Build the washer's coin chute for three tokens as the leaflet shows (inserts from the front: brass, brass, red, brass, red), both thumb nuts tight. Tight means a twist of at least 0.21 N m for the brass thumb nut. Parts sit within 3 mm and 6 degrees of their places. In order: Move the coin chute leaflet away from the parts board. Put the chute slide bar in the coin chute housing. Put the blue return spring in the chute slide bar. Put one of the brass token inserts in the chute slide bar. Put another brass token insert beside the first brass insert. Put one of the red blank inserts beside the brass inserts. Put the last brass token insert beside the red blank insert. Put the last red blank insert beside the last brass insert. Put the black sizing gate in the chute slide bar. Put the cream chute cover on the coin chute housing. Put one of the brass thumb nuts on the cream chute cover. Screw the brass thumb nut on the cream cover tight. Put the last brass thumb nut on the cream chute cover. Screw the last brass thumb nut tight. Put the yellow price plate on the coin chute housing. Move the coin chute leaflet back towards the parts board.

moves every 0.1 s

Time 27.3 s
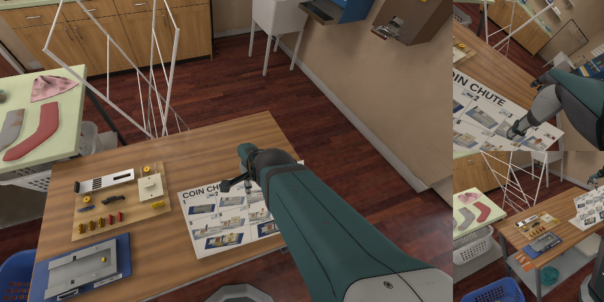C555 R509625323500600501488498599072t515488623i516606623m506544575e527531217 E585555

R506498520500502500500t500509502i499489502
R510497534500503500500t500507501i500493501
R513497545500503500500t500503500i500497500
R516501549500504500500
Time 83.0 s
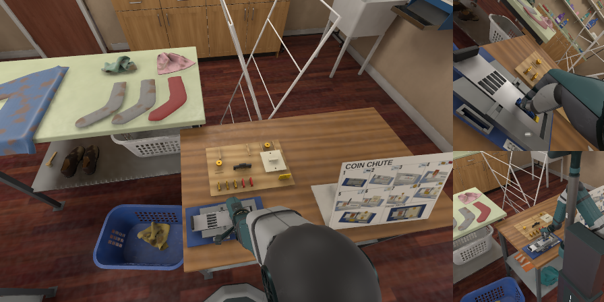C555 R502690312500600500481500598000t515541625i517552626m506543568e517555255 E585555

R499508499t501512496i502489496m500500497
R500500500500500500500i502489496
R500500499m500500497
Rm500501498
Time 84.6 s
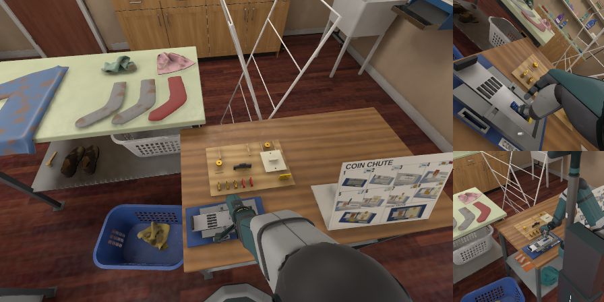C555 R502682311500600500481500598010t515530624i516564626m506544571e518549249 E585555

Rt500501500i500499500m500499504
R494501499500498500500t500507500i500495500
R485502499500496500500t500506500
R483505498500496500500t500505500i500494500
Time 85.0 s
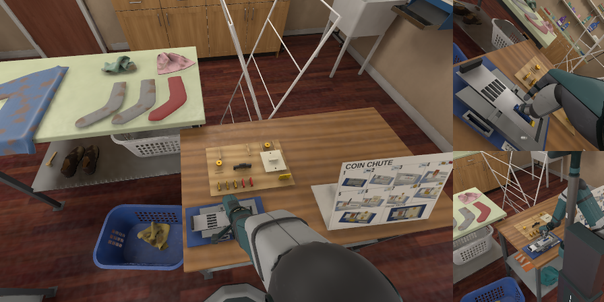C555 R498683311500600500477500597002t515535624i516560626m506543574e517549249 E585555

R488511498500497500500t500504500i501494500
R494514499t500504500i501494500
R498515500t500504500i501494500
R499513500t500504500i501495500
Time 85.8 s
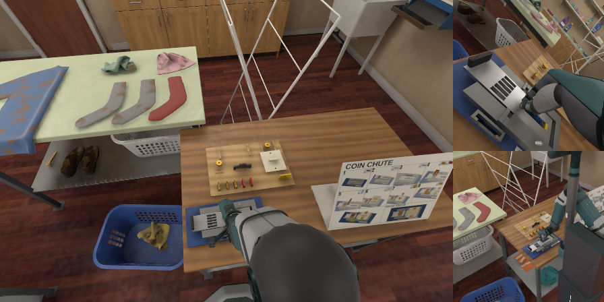C555 R496692311500600500476500597000t515541624i517551626m506543572e514556255 E585555

Rm500500497
Rm500500497
hold
Ri501496499m500500498
R501500500
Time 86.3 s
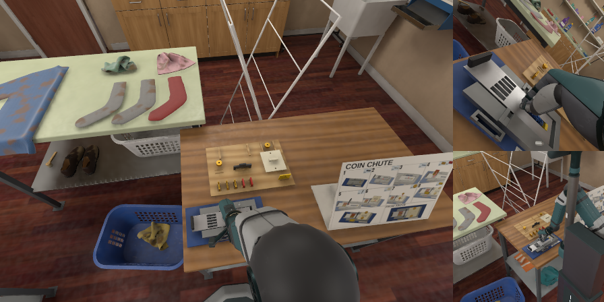C555 R496692311500600500476500597000t515540624i517551625m506543569e514556255 E585555

R502500500
R503500500
R503500500500501500500t500504499
R503500500i500497499
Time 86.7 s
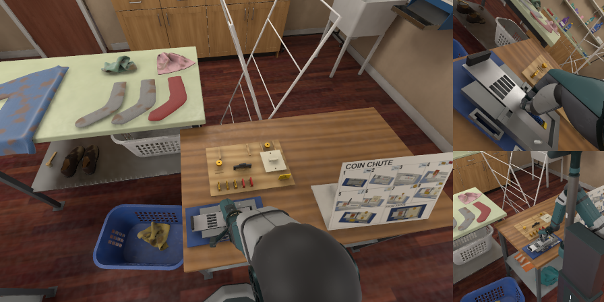C555 R497692311500600500476500597000t515540624i517551626m506543568e515556255 E585555

R504500500t500503499
R504500500500501500500
R503500500
R502500500
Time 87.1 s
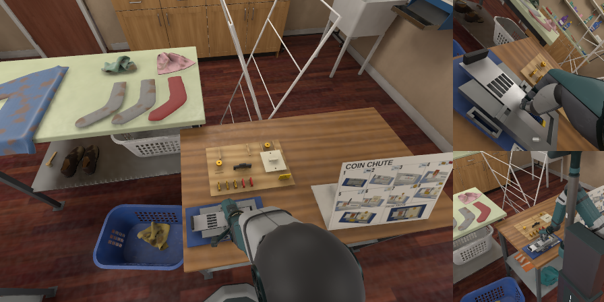C555 R498692311500600500477500597000t515539624i517550625m506543568e515556255 E585555

Ri501498499
R501500500
Ri500499500
Rt500503499i500501500m500500501
Rm500500502
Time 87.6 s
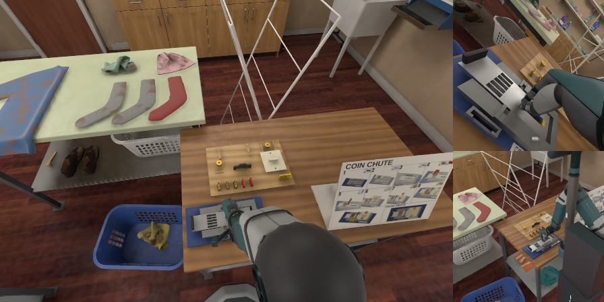C555 R499692311500600500477500597000t515539624i517550625m506543569e515556255 E585555

R501495500t500502499i500501500
R501487500t500500499i499504501m500500503
R504479501500501500500t500492499i498513501m500500504
R509477501500502500500t500489500i498514501
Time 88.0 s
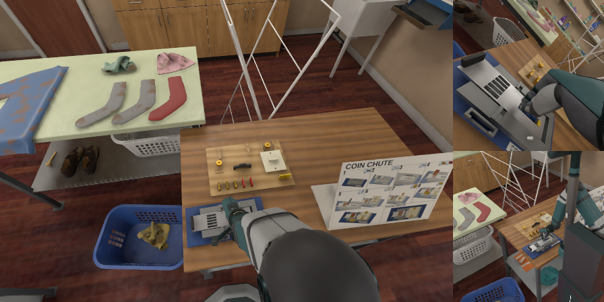C555 R499687311500600500478500598000t515537624i517553626m506543572e517552252 E585555

R509481502500502500500i498515500
R505490501i499508499
Rt501499500i500504500
Ri500501500
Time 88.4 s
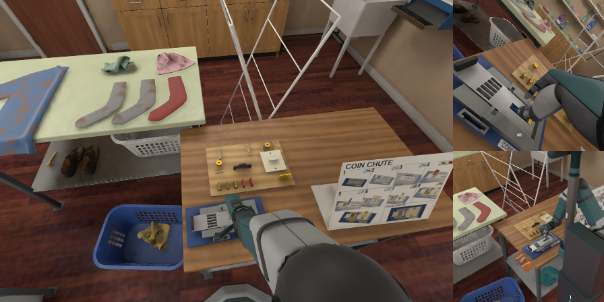C555 R502682312500600500480500598012t514527624i515566626m506543574e518549249 E585555

hold
R503500501501502501500i500501500
R506500504501506503500
R511501507501510506500t500498500i500502500
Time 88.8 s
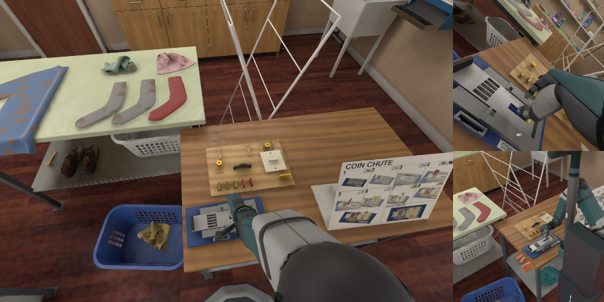C555 R503682313497600501485499599013t515528624i515567626m506543574e519549249 E585555

R515500510501514508500
R517500511502515509500t500497500i500503500
R518500511503515509500
R518500511503515509500t500497500i500504500
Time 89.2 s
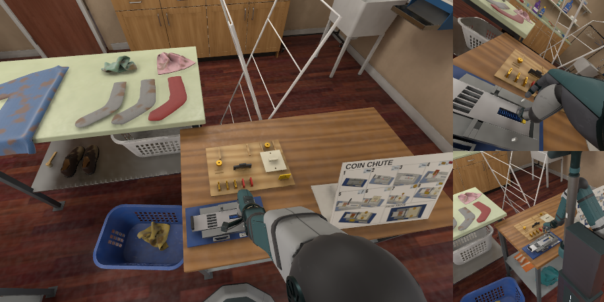C555 R509682317485599505507496600017t515525624i516570626m506543574e522551251 E585555

R518500511502516510500
R518501511502515510500t500497500i499503500
R519500512503515510500
R519500512503515510500t500496500i500502500
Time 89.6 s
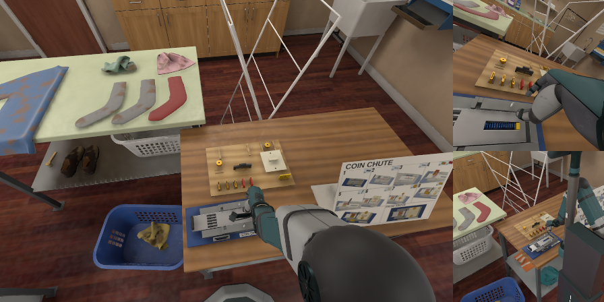C555 R516682322473595513530495595021t515522624i515573626m506543574e526552253 E585555

R519501511504515510500t500497500i500502500
R519501511504515510500t500496501i500503500
R519500512504514510500
R519501511503514510500t500497500i500503500
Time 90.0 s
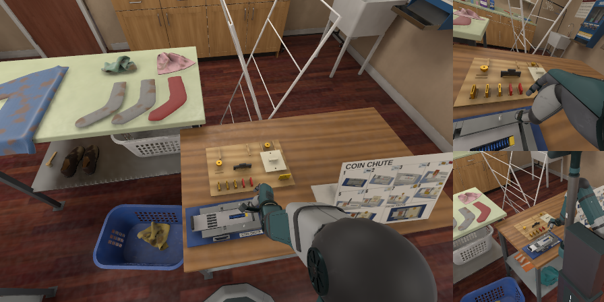C555 R522682327464590523548496588027t515518625i515576626m506543574e530555256 E585555

R519501511504514510500
R517500510504513509500t500498500
R514501508503510508500
R509500505502506505500
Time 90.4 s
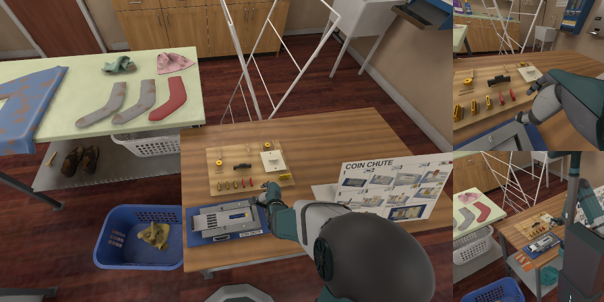C555 R529682332457583535564500577030t515516625i515578626m506543574e533558258 E585555

R505500502
hold
R501500500500500500500
hold
B502500502
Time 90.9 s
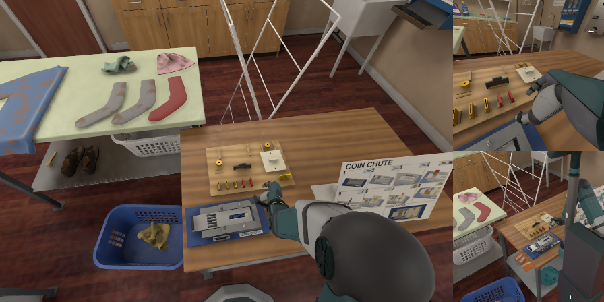C555 R530682332457583536565500576030t515515625i515578626m506543574e534558259 E585555

B507500510
B515500521
R500500499 B524501534
B532501545
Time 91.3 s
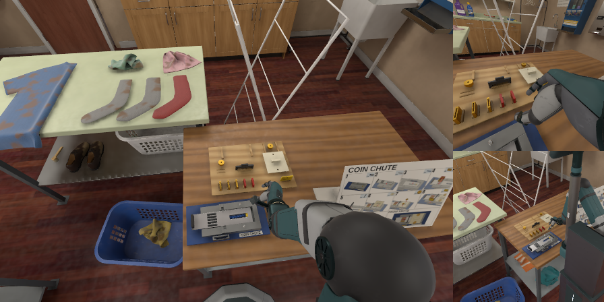C555 R530682332457583536565500576030t515515625i515578626m506543574e534558259 E585555

R500500500 B539502554
B546503562
R500500500 B551503570
R499500500 B555504574
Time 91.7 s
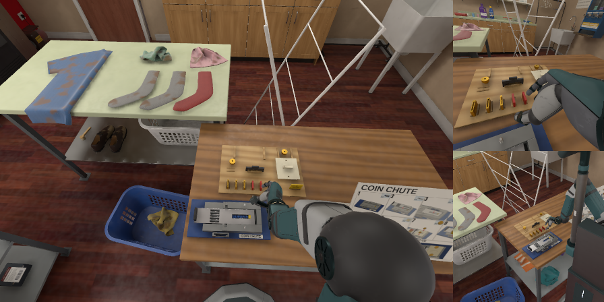C555 R529682332457583536565500576030t515515625i515578626m506543574e534558259 E585555

B558504579
B560505582
B561505583
B561505581
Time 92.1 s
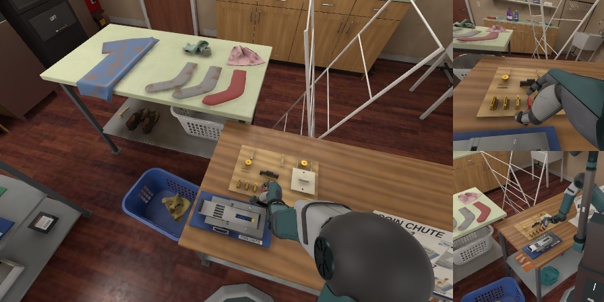C555 R529682332457583536564500577030t515515625i515578626m506543574e533558259 E585555

B560505579
B557504575
B553504569
B547503563
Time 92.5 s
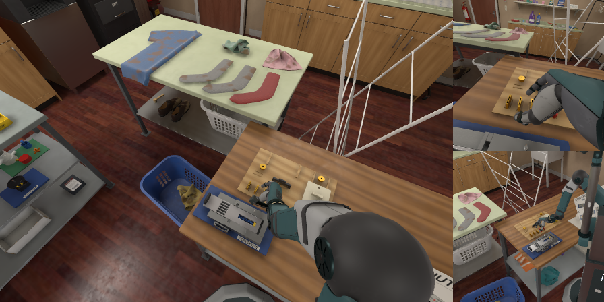C555 R529682332457583536564500576030t515515625i515578626m506543574e533558259 E585555

R500500500 B541503556
B535502545
B528502535
B519501524
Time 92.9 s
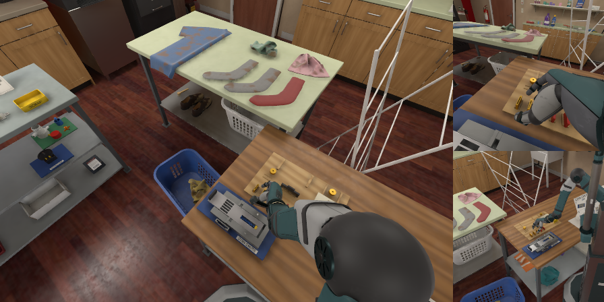C555 R529682332457583536564500576030t515515625i515578626m506543574e533558259 E585555

R500500500 B511501514
R500499500
hold
hold
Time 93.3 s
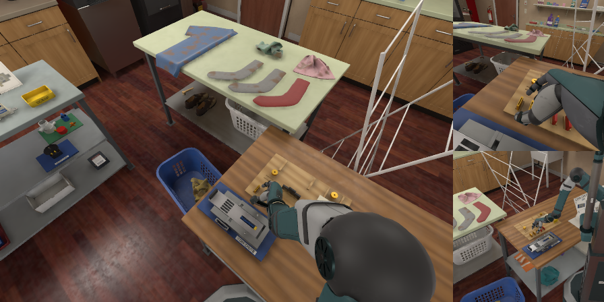C555 R529682332457583536565500576030t515515625i515578626m506543574e534558259 E585555

R500500499
hold
hold
R501508510 B500500500
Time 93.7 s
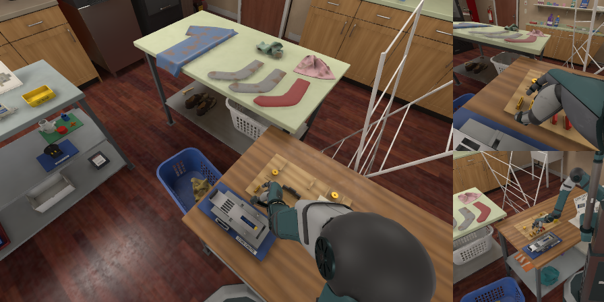C555 R530682332457583536565500576030t515515625i515578626m506543574e534558259 E585555

R502516521
R503524524
R503525521
R502522512500500500500
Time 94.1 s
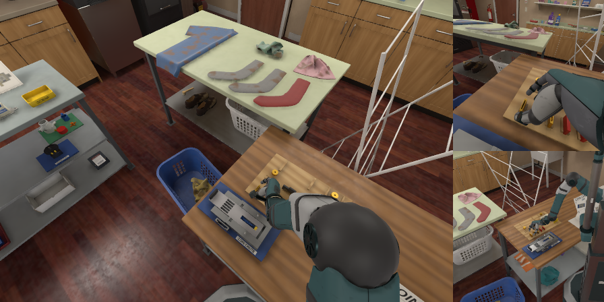C555 R530691341457583536565500576030t515515625i515578626m506543574e534567265 E585555

R501517504
R501510500
hold
hold
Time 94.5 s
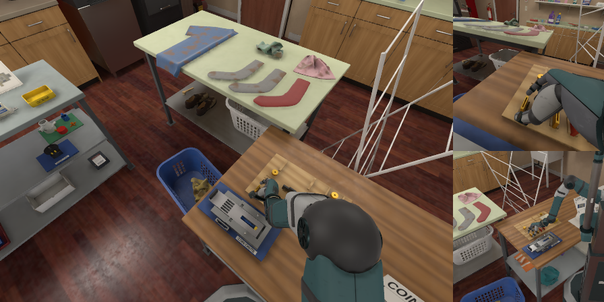C555 R531696342457583536565500576030t515515625i515578626m506543574e534572268 E585555

hold
Rt500506500i500494500
hold
Rt500506500i500493500
Rt500506500i500493500
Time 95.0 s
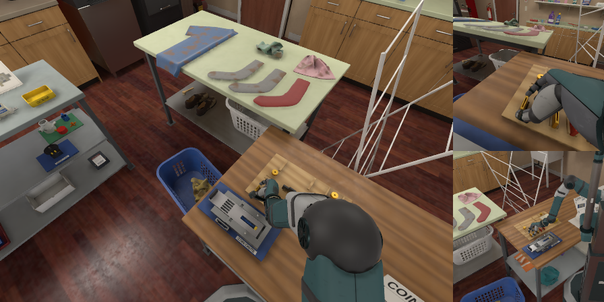C555 R531696342457583536565500576022t515521625i515572626m506543574e535572268 E585555

Rt500505500i500493500
Rt500501499i500497499
Rt501507498i501492498m500500499
Rt501513497i502487496m500500497
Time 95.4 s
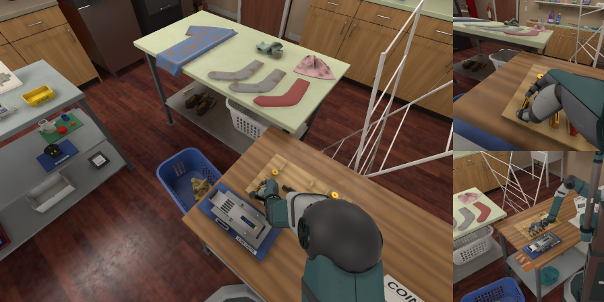C555 R531696342457583536565500576019t515522624i515569626m506543573e535572268 E585555

Rt502518496i502483496
Rm500500497
Ri502484496m500500497
Rm500500497
Rm500500497
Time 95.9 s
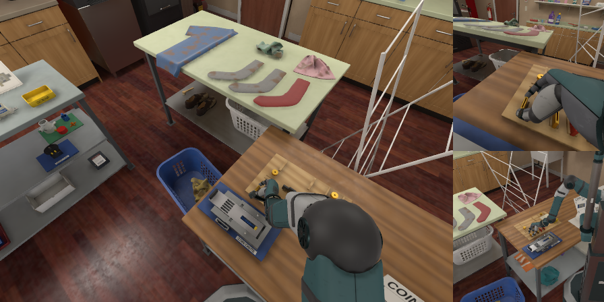C555 R531696342457583536565500576018t515523624i515568626m507543568e534572268 E585555

hold
Rm500500497
hold
R500496499m500500497
R500488499
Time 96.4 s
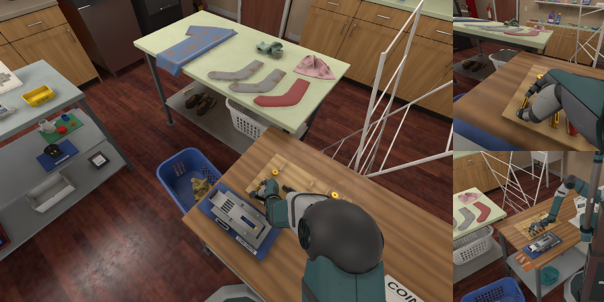C555 R531695342457583536565500576018t515523624i515568626m507544565e534571268 E585555

R500478500
R500469501m500501499
R507466506499501500500
R519470515499503500500
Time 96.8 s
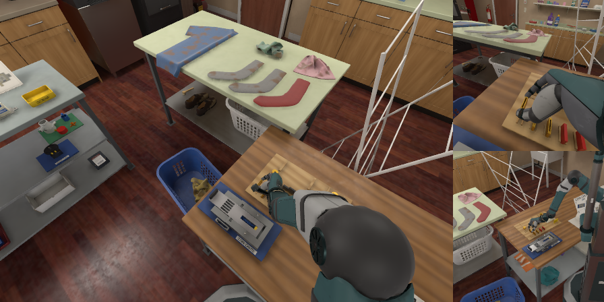C555 R533682344458583536566500575018t515523624i515568626m507544563e535563262 E585555

R531480524500505500500
R538491530500506500500
R541497532500507500500
R543499532501507500500
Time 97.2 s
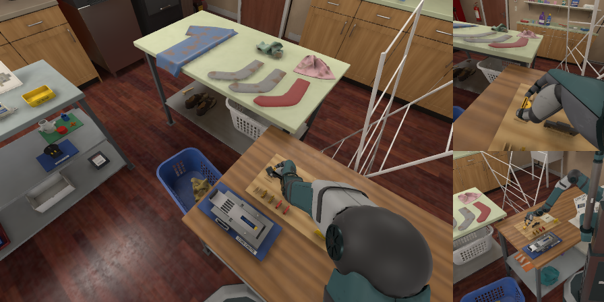C555 R548679356461583540572501569018t515523624i515568626m507544563e540564262 E585555

R544500532501506500500
R544500532500506500500
R544500532500506500500
R544500532501505499500
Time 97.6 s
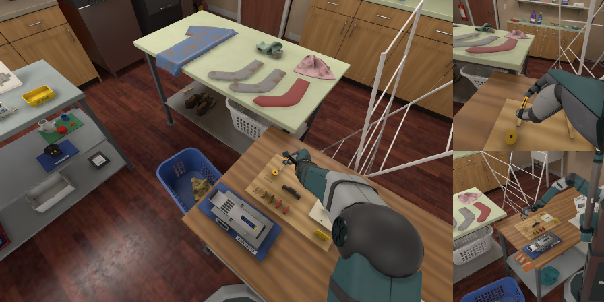C555 R565679370464583543578501563018t515523624i515568626m507544563e548573266 E585555

R539500528501504499500
R532499522500504500500
R521499514
hold
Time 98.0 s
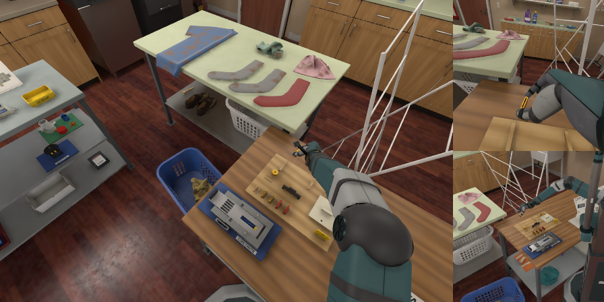C555 R577679379466583544580501560018t515523624i515568626m507544563e552582269 E585555

hold
R501499499501500500500
hold
hold
hold
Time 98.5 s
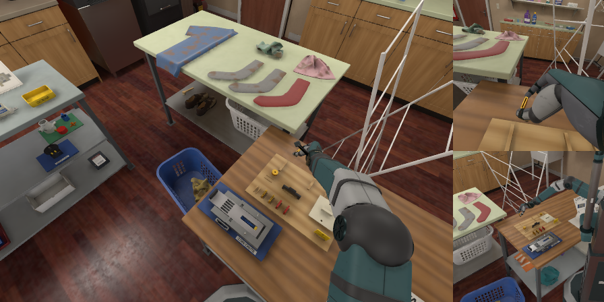C555 R577679378467583545580500559018t515523624i515568626m507544563e553582269 E585555

B496500497
B492500494
B487500491
B483500489
